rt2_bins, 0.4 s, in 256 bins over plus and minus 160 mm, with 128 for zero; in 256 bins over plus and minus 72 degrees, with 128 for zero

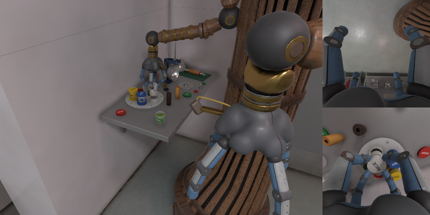R 298 -440 123, 1 -1 -100, 89 -45 2, 53, tips 0 -35 178, 37 0 178, 1 38 178, -36 0 177. L 397 516 361, 0 0 -100, 0 -100 0, 195, tips 0 110 179, 110 0 179, 0 -110 179, -110 0 179. Base. Camera 657 767 733, -27 -80 -53, -95 33 -1

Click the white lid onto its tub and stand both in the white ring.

0 128 128 112 127 127 128 206 128 128 128 128 128 128 127 128 127 127 127 128 128 128 128 128 128 128 0 128 128 128 128 128 128 128 128 128 128 128 128 128 128 128
